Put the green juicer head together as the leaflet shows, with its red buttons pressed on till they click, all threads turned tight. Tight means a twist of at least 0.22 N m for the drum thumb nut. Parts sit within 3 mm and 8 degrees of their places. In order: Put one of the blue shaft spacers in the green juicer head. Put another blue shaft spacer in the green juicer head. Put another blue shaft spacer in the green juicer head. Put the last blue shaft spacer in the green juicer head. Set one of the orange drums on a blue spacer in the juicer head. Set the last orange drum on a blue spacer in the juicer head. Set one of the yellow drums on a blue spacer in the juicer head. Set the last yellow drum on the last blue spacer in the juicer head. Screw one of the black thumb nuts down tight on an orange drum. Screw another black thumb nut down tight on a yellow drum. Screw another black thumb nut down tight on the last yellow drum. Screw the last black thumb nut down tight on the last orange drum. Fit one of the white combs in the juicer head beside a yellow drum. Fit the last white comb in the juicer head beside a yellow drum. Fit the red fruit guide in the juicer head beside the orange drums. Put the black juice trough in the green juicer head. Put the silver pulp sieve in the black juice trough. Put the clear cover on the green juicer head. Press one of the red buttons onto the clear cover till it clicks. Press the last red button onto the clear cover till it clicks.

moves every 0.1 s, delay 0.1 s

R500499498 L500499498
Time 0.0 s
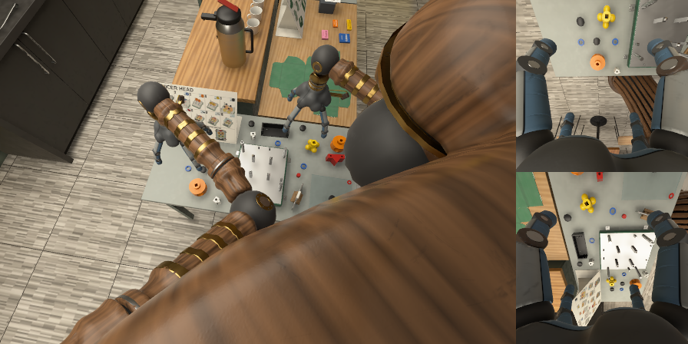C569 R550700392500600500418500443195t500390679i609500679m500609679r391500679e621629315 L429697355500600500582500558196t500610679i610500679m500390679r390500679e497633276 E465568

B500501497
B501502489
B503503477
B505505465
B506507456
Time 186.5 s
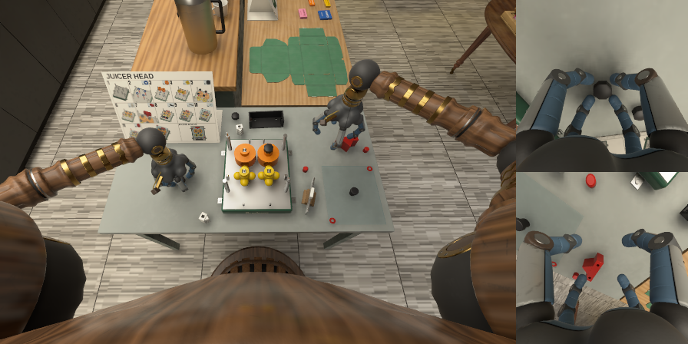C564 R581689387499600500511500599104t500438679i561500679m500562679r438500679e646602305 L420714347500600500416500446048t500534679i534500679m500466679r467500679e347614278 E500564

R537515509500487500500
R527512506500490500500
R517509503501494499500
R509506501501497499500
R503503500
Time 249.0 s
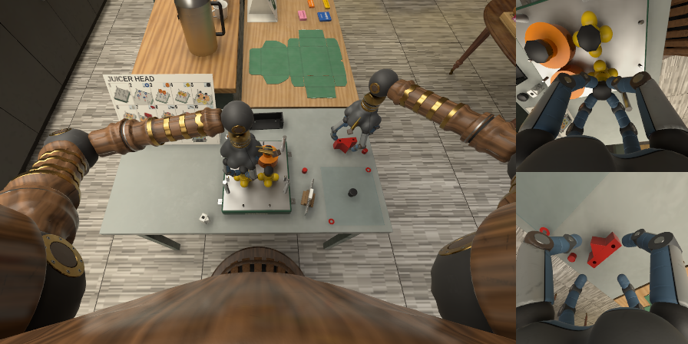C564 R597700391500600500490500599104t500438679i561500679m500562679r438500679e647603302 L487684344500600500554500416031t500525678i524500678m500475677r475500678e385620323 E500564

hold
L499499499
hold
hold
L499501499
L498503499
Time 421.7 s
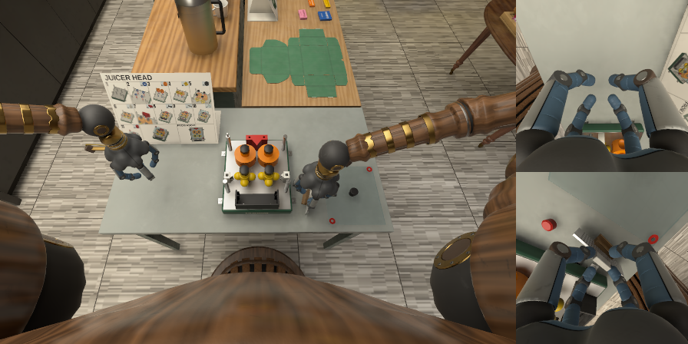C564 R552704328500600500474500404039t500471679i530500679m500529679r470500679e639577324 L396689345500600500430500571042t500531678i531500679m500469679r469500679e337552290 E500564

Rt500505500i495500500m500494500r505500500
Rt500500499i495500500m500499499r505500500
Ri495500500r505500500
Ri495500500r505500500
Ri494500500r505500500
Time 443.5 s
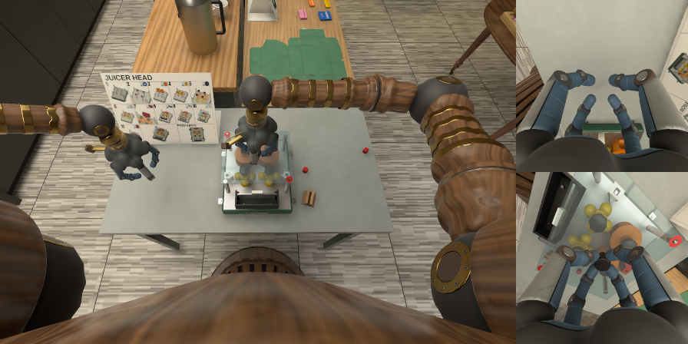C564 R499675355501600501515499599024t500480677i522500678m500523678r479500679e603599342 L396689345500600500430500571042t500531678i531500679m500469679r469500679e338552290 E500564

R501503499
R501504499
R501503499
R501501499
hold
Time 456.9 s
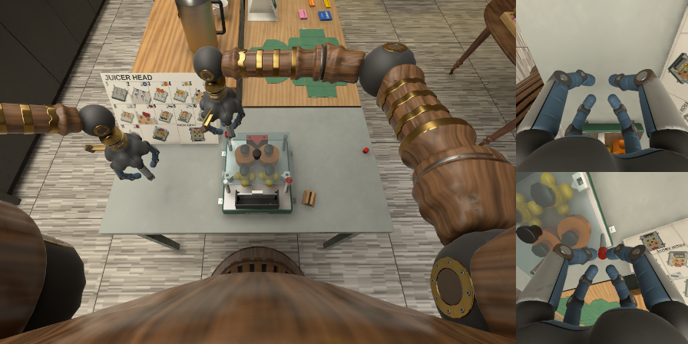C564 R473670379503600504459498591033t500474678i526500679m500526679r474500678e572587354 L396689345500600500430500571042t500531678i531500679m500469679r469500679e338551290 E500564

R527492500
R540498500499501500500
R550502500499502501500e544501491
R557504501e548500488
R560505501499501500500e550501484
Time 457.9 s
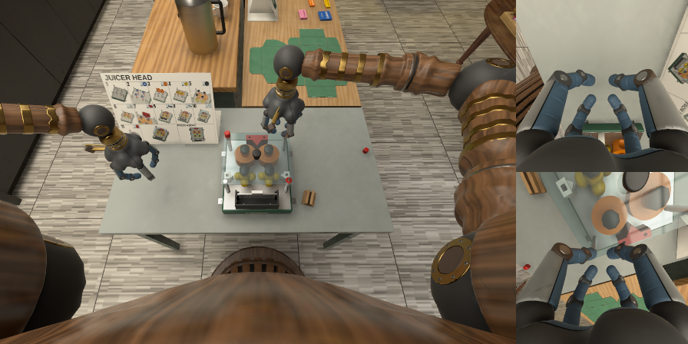C564 R528672381502600503462498593034t500473678i527500679m500527679r474500678e621586337 L396689345500600500430500571042t500531678i531500679m500469679r469500679e337552290 E500564

R558510501499502500500e537499473
R558515501e533502472
R557519501500501500500e530505471
R557520501500502500500e527504472
R556520501e524503473
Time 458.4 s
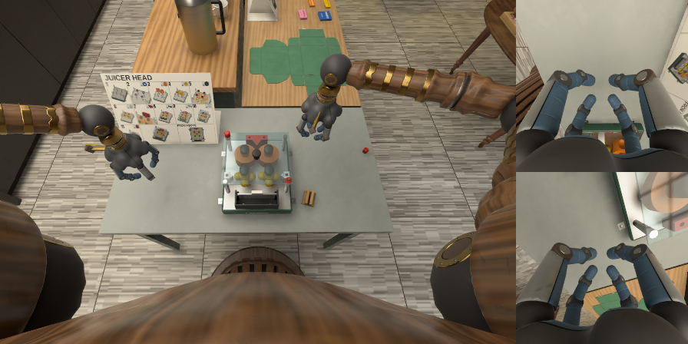C564 R559681382501600502465499594034t500473678i527500679m500527679r474500678e641587320 L396689345500600500430500571042t500531678i531500679m500469679r469500679e337552290 E500564

R556520501499501500500e522503473
R556520501e519505474
R556520501500502500500e517505475
R556519501e514505477
R556519501500501500500e512505479
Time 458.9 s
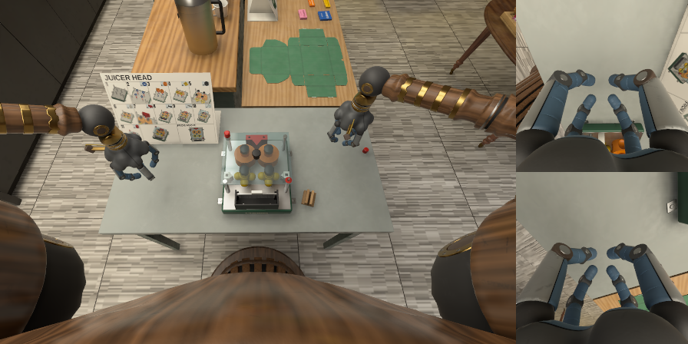C564 R594694383500600501467499594034t500473678i527500679m500527679r473500678e652589304 L396689345500600500430500571042t500531678i531500679m500469679r469500679e337552290 E500564

R555519501500501500500e509505483
R552518501500502500500e507506485
R544517501e504506489
R534515500
R522511500
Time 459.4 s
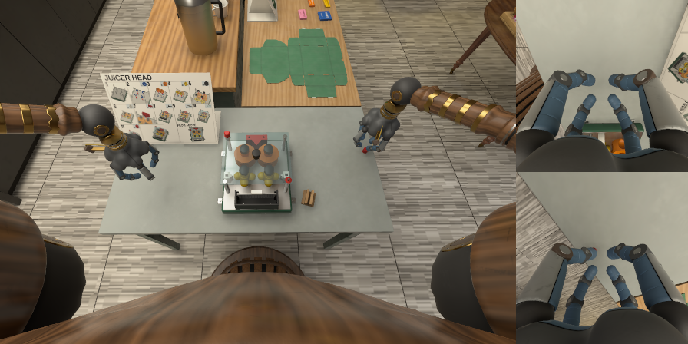C564 R616703384499600500469500595034t500473678i527500679m500527679r473500678e656592296 L395689345500600500430500571042t500531678i531500679m500469679r469500679e337552290 E500564

R513509499
hold
R501500499
hold
hold
hold
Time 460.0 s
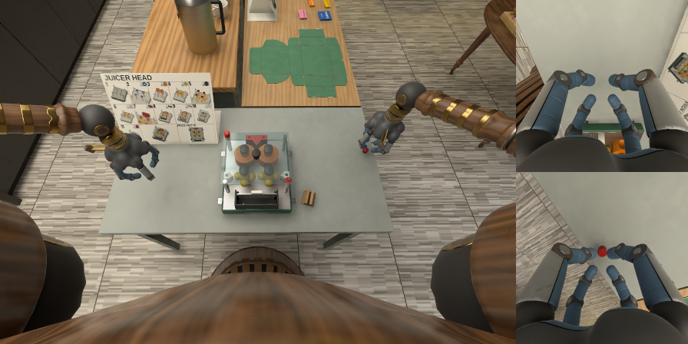C564 R620706384500600500469500595034t500473678i527500679m500527679r473500678e656593295 L396689345500600500430500571042t500531678i531500679m500469679r469500679e337552290 E500564

hold
R499499499
hold
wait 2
R499505499
R499512499
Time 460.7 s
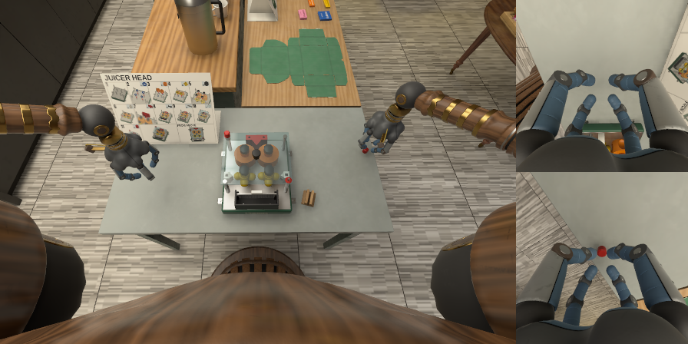C564 R620706384500600500469500595034t500473678i527500679m500527679r473500678e656594295 L396689345500600500430500571042t500531678i531500679m500469679r469500679e337552290 E500564

R500518499
R500520499500501500500
R499516499e493508507
R500509499500500500500
hold
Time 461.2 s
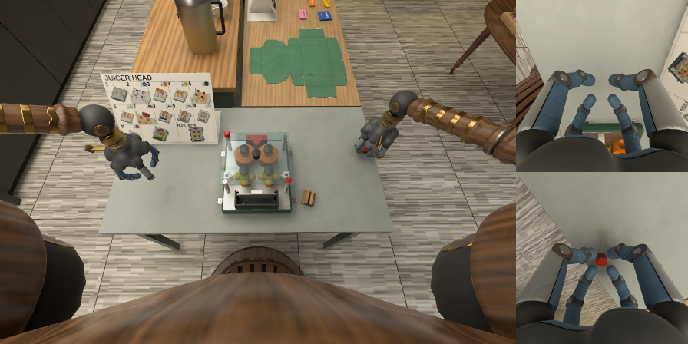C564 R620715384500600500470500595034t500473678i527500679m500527679r473500678e653598296 L395689345500600500430500571042t500531678i531500679m500469679r469500679e337552290 E500564

R499500499
hold
hold
Rt500502500i498500500m500497500r502500500
Rt500504500i496500500m500495500r504500500
hold
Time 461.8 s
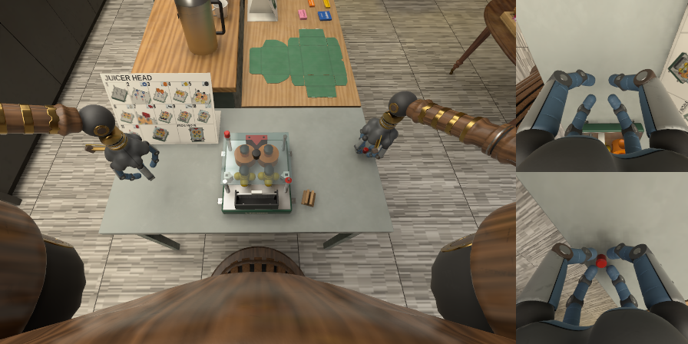C564 R619716384500600500470500595031t500475678i525500679m500525679r475500679e653599296 L396689345500600500430500571042t500531678i531500679m500469679r469500679e337552290 E500564

Rt500504500i495500500m500494499r504500500
Rt500504500i495500500m500494499r504500500
Rt500504500i495500500m500495500r504500500
Rt500504500i495500500m500496500r505500500
Rt500499500i495500500m500501500r502500500
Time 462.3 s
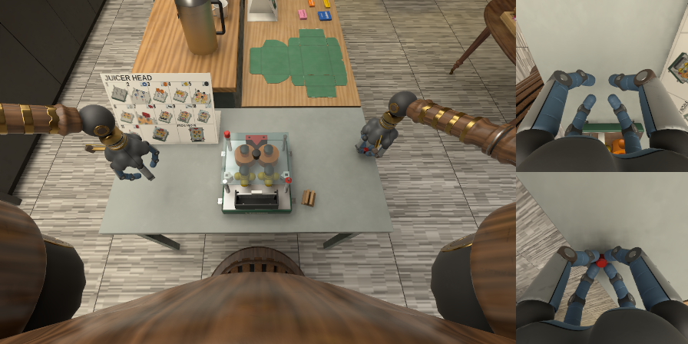C564 R619716384500600500470500595019t500480679i519500679m500519679r480500679e653599296 L396689345500600500430500571042t500531678i531500679m500469679r469500679e337552290 E500564

Rt500504497i493500496m500492496r507500496
Rt500516491i478500486m500477486r523500486
Rt500526484i465501473m500463474r536500474
Rt500528482i461501470m500461470r539500470
hold
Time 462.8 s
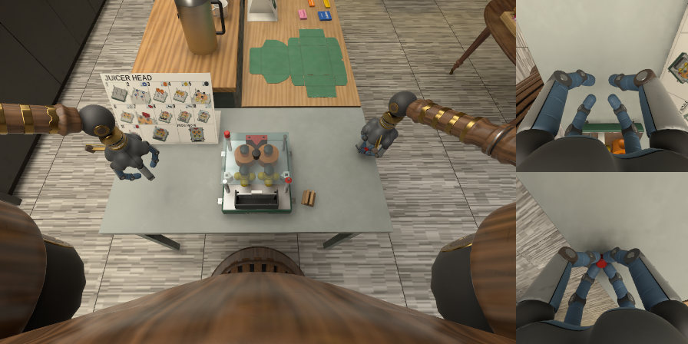C564 R619716384500600500470500595015t500482677i516500678m500517678r482500678e653599296 L396689345500600500430500571042t500531678i531500679m500469679r469500679e337552290 E500564

Ri463500471
Rr538499471
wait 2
R500493499
R500486499
R500477499
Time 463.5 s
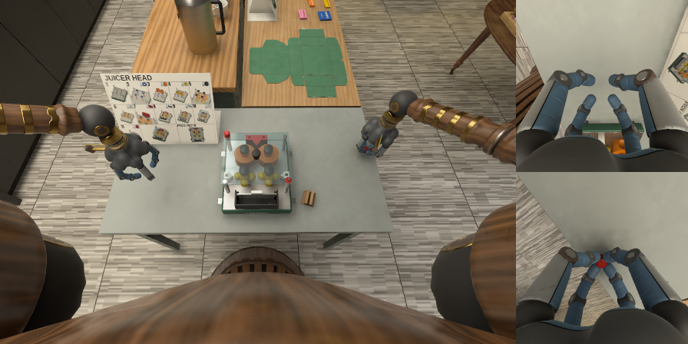C564 R619713384500600500470500595015t500482677i516500678m500517678r482500678e654597296 L396689345500600500430500571042t500531678i531500679m500469679r469500679e337552290 E500564

R498470497
R489466492e507481500
R477468486
R463473479
R452478473e501494502
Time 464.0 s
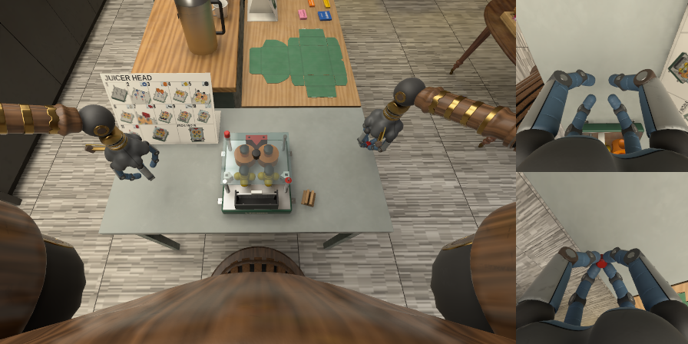C564 R607695377500600501470499595015t500482677i516500678m500517678r482500678e658589293 L395689345500600500430500571042t500531678i531500679m500469679r469500679e337552290 E500564

R448481470e499495505
R447483469e496499508
R446483469e494501511
R447483470e492501515
R447482470
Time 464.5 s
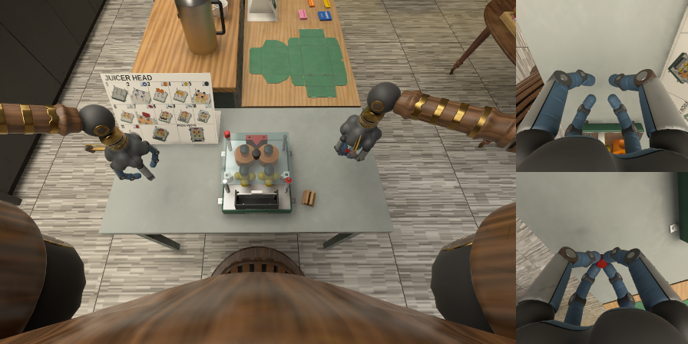C564 R580687362500600501470500595015t500482677i516500678m500517678r482500678e657587297 L396689345500600500430500571042t500531678i531500679m500469679r469500679e337552290 E500564

R447482470499499500500
R447483469
R447483469e482508526
R448482470e478508529
R449482470e473509532
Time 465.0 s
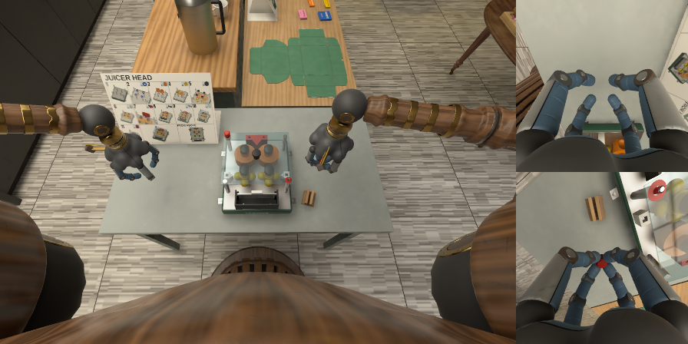C564 R551677346501600500469500595015t500482677i516500678m500517678r482500678e647591310 L396689345500600500430500571042t500531678i531500679m500469679r469500679e337552290 E500564

R450484471e471511532
R454486473e468511531
R463491478e471511525
R473498483e478510517
R486505490
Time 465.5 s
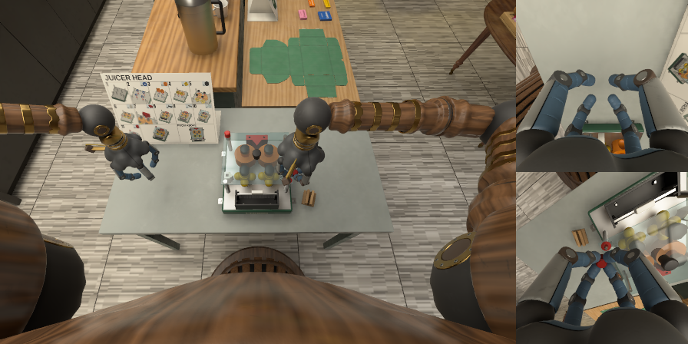C564 R528671333501600500469500595015t500482677i516500678m500517678r482500678e632597325 L396689345500600500430500571042t500531678i531500679m500469679r469500679e338552290 E500564

R497509496
R501506499
Ri463501471m498461470r538498471
R501499499500500501500
hold
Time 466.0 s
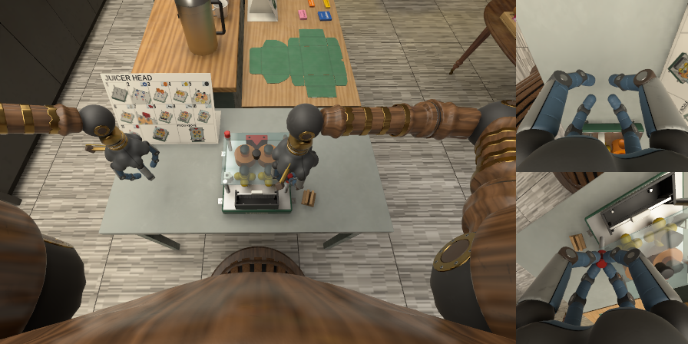C564 R527673332500600500469501595015t500482677i516500678m499517678r482500678e630599325 L396689345500600500430500571042t500531678i531500679m500469679r469500679e337552290 E500564

R501500499
R501502499
R501503499501499501500
R501504499
R501505499
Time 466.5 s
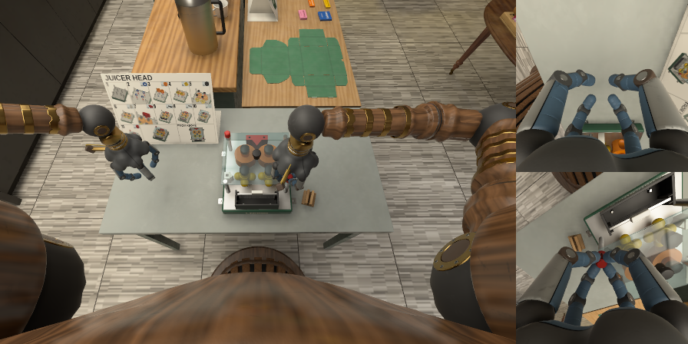C564 R527675332499600500468500595015t500482677i516500678m499517678r482500678e631599324 L396689345500600500430500571042t500531678i531500679m500469679r469500679e337552290 E500564

R501505499
R501505499
R501506499
R501506499
R501504499
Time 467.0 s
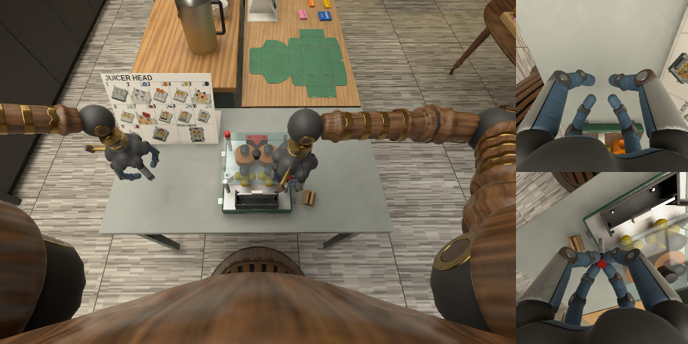C564 R527678332499600500468500595015t500482677i516500678m499517678r482500678e631601323 L396689345500600500430500571042t500531678i531500679m500469679r469500679e337552290 E500564

R501504499
R501504499
R501506499
R501508499
R501509499i463500471m501461470r538500471
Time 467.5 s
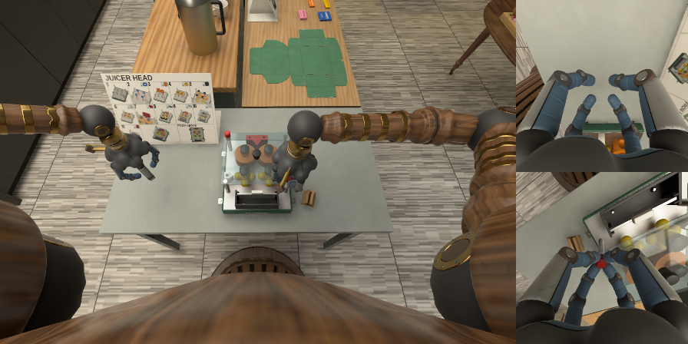C564 R527679333499600501468499595014t500482677i516500677m499516678r482500678e631601323 L396689346500600500430500571042t500531678i531500679m500469679r469500679e337552291 E500564

R500510499
R501500499
hold
hold
hold
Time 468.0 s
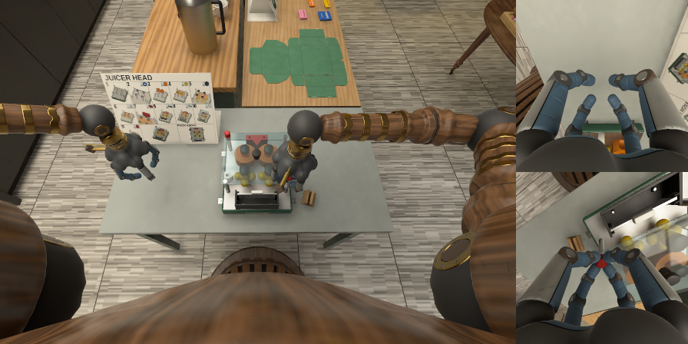C564 R527679332499600500468500595014t500482677i516500677m500516678r482500677e631601323 L396689346500600500430500571042t500531678i531500679m500469679r469500679e337552290 E500564

hold
hold
R500499499
R500498499
hold
hold
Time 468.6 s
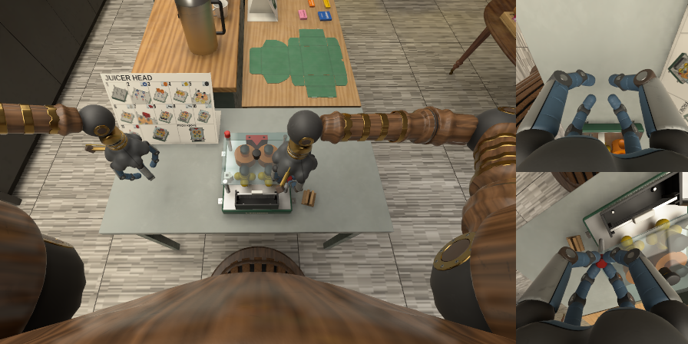C564 R527679332499600500468500595015t500482677i516500677m500516678r482500678e631601323 L396689345500600500430500571042t500531678i531500679m500469679r469500679e337552290 E500564

Rt500514492i479500487m500479487r521500487
R500499499t500500499i499500500m500499500r501500500
Rt500499500i501500500m500501500r499500500
Rt500499500i501500500m500501500r499500500
R501497498t500499499i502500499m500501499r499500499
R501492499t500498499i502500499m500502499r499500499
R501485499t500498499i502500499m500502499r499500499
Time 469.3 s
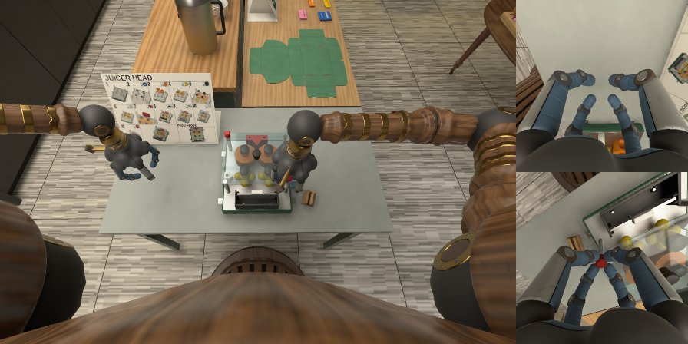C564 R527678332499600500468499595021t500479678i519499678m499520678r478500678e631601323 L396689345500600500430500571042t500531678i531500679m500469679r469500679e337552290 E500564

R501481499i502500500
R501487499t500499501i504500501m501504501r498500501
Rt500498501r498500501
Rt500498501i503500501r498500501
Rm500502501
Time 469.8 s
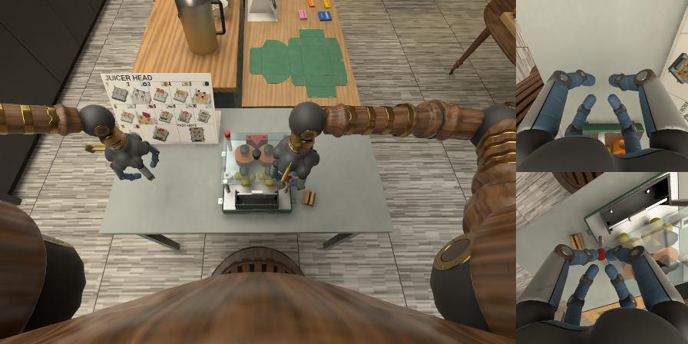C564 R527672332499600500468499595028t500476678i523499678m500523678r476500678e631599324 L396689345500600500430500571042t500531678i531500679m500469679r469500679e337552290 E500564

Rt500499501i502501501
hold
R502500498
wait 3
R507494500
R514489502
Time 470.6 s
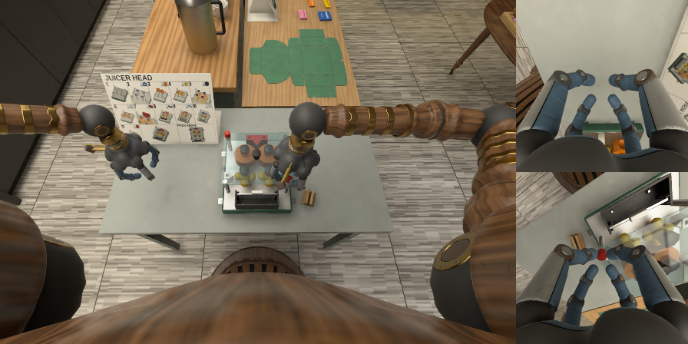C564 R527672332499600500468500595030t500475679i525500679m500524679r476500679e632598323 L396689345500600500430500571042t500531678i531500679m500469679r469500679e337552290 E500564

R526493505
R538502507e531486474
R549512509e535486465
R555519510e536489458
R557522511e533491456
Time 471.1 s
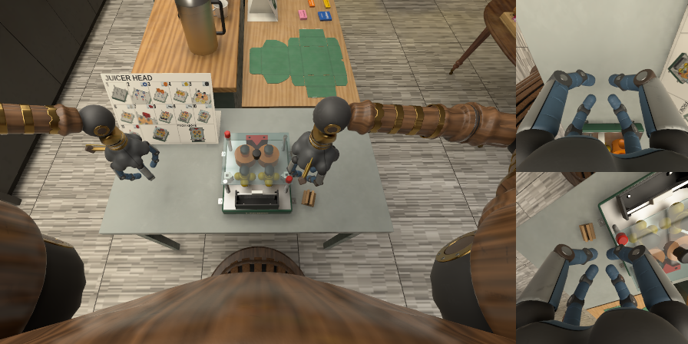C564 R547673336499600500468500595030t500475679i525500679m500524679r476500679e650592307 L396689345500600500430500571042t500531678i531500679m500469679r469500679e337552290 E500564

R557522512e527491459
R555522511500500499500e523490464
R553521510
R545517509
R536513507
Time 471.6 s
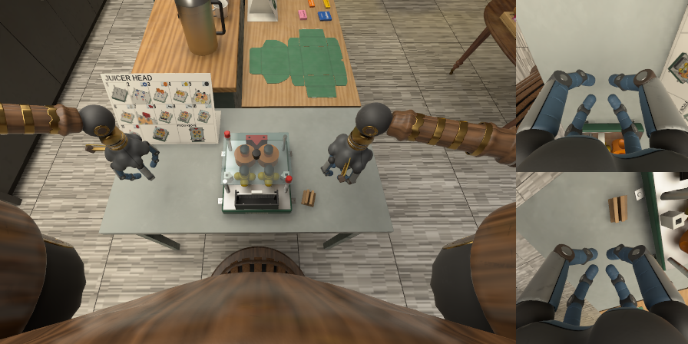C564 R577685343499600500468500595030t500475679i525500679m500524679r476500679e662587286 L396689346500600500430500571042t500531678i531500679m500469679r469500679e337552290 E500564

R525510504
R516506503
R508502501
hold
hold
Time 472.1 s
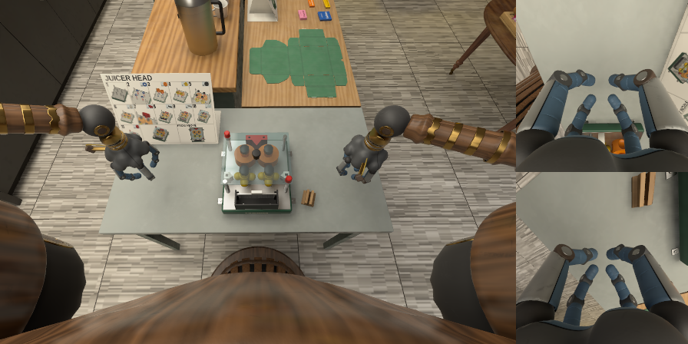C564 R587689345500600500468500595030t500475679i525500679m500524679r476500679e663587282 L396689346500600500430500571042t500531678i531500679m500469679r469500679e337552290 E500564

hold
hold
hold
R499499499
hold
hold
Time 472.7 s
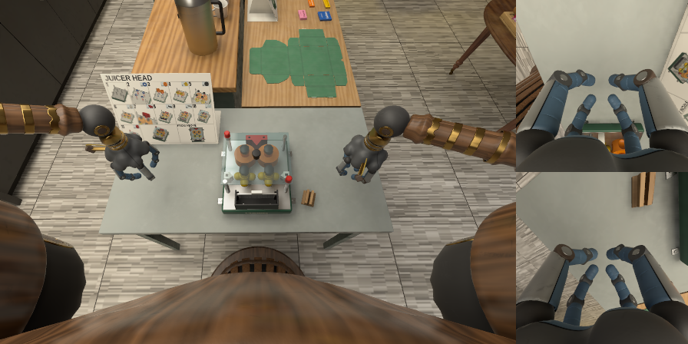C564 R586689345500600500468500595030t500475679i525500679m500524679r476500679e663587282 L396689346500600500430500571042t500531678i531500679m500469679r469500679e337552290 E500564

hold
hold
hold
hold
hold
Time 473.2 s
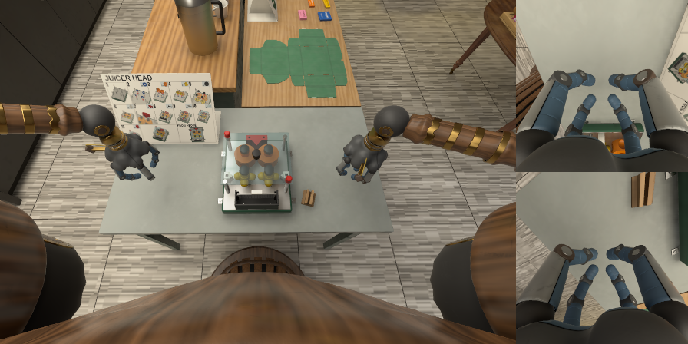C564 R586689345500600500468500595030t500475679i525500679m500524679r476500679e663587282 L396689346500600500430500571042t500531678i531500679m500469679r469500679e337552290 E500564

hold
hold
hold
hold
hold
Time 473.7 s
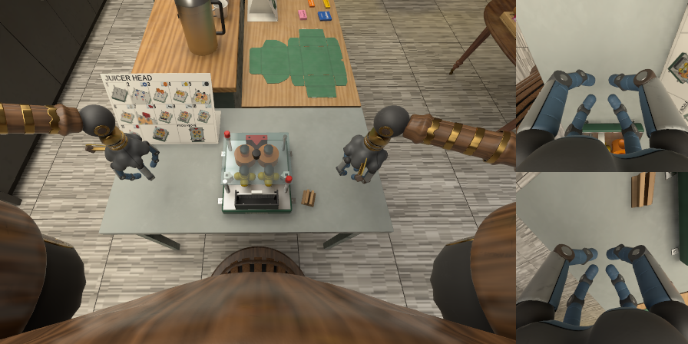C564 R586689345500600500468500595030t500475679i525500679m500524679r476500679e663587282 L396689346500600500430500571042t500531678i531500679m500469679r469500679e337552290 E500564

done
